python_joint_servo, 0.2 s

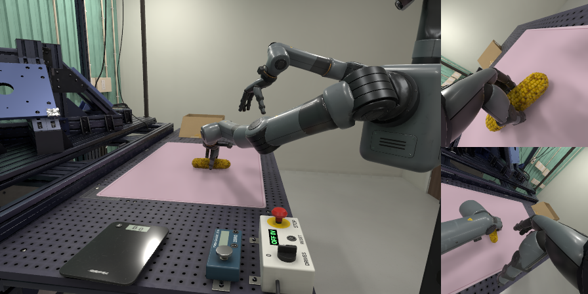R joints 93 36 -63 81 -117 85 -118, 603 57 295, 0 0 -100, 100 0 0, 96, tips 17 -13 122, 29 106 124, 6 107 125, -18 107 121. L joints 57 22 -38 46 66 -41 -33, 790 117 29, 23 -3 -97, -68 71 -18, 44, tips 17 -13 124, 26 -72 124, 6 -73 124, -15 -73 121. Torso joints 637. Camera -195 866 410, 75 -61 -24, -62 -78 3
right.servo_j([1.621, 0.635, -1.107, 1.406, -2.034, 1.485, -2.058])
right.gripper.move(0.096)
right.move_thumb(0.017, -0.013, 0.122)
right.move_index(0.029, 0.106, 0.124)
right.move_middle(0.006, 0.107, 0.125)
right.move_ring(-0.018, 0.107, 0.121)
left.servo_j([0.988, 0.377, -0.671, 0.795, 1.145, -0.711, -0.572])
left.gripper.move(0.044)
left.move_thumb(0.017, -0.013, 0.124)
left.move_index(0.026, -0.072, 0.124)
left.move_middle(0.006, -0.073, 0.124)
left.move_ring(-0.015, -0.073, 0.121)
torso.move(0.637)

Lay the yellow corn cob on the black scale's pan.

right.servo_j([1.621, 0.636, -1.107, 1.409, -2.034, 1.487, -2.055])
left.servo_j([0.981, 0.403, -0.668, 0.860, 1.117, -0.739, -0.521])
left.gripper.move(0.028)
left.move_thumb(0.019, -0.037, 0.120)
left.move_index(0.025, -0.058, 0.122)
left.move_middle(0.006, -0.065, 0.123)
left.move_ring(-0.015, -0.070, 0.120)
